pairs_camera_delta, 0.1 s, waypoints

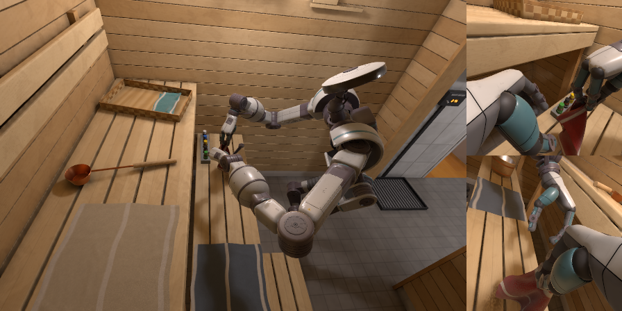R -37 -80 1422, -13 73 67, -48 55 -69, 0, tips 21 49 154, 30 60 154, 6 63 156. L -65 10 1331, 16 17 97, 90 37 -21, 50, tips 21 -23 153, 30 -93 155, 6 -94 154. Base. Camera 1230, 11 -71 -69

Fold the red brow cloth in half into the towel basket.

R: position x=+6 y=-1 z=+2 rotation rx=+0.8 ry=-4.6 rz=-4.9 thumb thumb_x=+1 thumb_y=+13 thumb_z=-4 index index_x=-1 index_y=-6 index_z=-2 middle middle_x=+1 middle_y=-5 middle_z=-3 | L: position x=-6 y=-25 z=+9 rotation rx=+3.0 ry=+1.6 rz=-2.2 grip=+1 thumb thumb_x=+0 thumb_y=+0 thumb_z=+0 index index_x=+0 index_y=+0 index_z=+0 middle middle_x=+0 middle_y=+0 middle_z=+0 | base forward=+0 left=+0 turn_left=+0.0
